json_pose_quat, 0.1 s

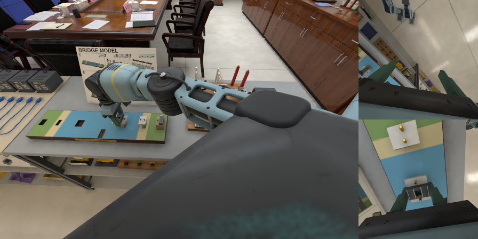R 633 -79 872, -1 -1 -100, -76 65 1, 50. L 358 303 1181, 0 0 -100, 0 100 0, 110. Base. Head -38 51. Camera 128 -47 1388, 50 -39 -78, -61 -79 0
{"right": {"position": [0.633, -0.079, 0.872], "rotation": [0.007, 0.421, -0.907, 0.000], "gripper": 0.050}, "left": {"position": [0.358, 0.303, 1.181], "rotation": [0.000, -0.001, 1.000, 0.001], "gripper": 0.110}, "base": [0.000, 0.000, 0.000], "head": [-0.661, 0.891]}

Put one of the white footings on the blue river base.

{"right": {"position": [0.633, -0.078, 0.872], "rotation": [0.006, 0.421, -0.907, -0.001], "gripper": 0.064}}
